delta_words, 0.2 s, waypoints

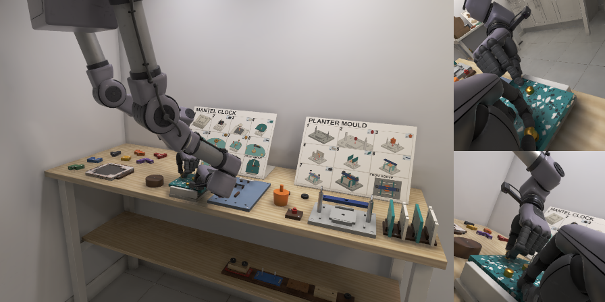R -103 459 1093, -39 76 53, -7 -60 80, 0, tips 14 45 119, 21 50 126, 5 45 65, -12 42 57, -28 39 52. L -162 466 1189, -9 99 -12, -59 4 80, 0, tips 14 -35 107, 22 -56 110, 5 -45 63, -12 -43 56, -28 -41 51. Base. Camera 511, 1 28 96, 100 -2 0

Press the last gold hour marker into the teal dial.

R left 1 down 7 near 3 tipaway 0t501494504i499494498m500499506r500499506l500499505 L left 1 down 2 away 1 close 1t504484492i499518488m500500500r500500500l500500500 B500500500
